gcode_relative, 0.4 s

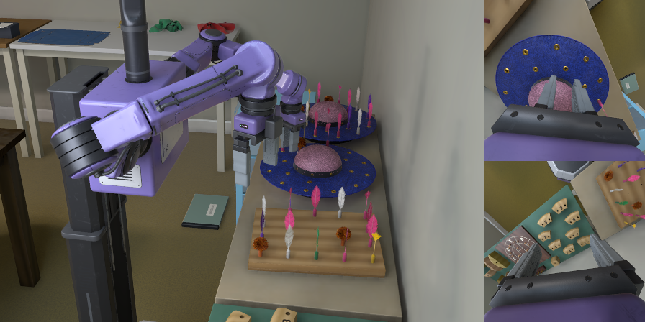R 402 -331 439, 0 0 -100, 39 92 0, 94. L 405 373 159, 0 1 -100, -73 68 0, 32. Base. Camera 546 -1324 965, -15 88 -45, 98 17 0

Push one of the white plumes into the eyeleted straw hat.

T2 G91 G1 X-5.9 Y-42.2 Z1.2 A-0.4 B0.3 C-16.7 S31.6
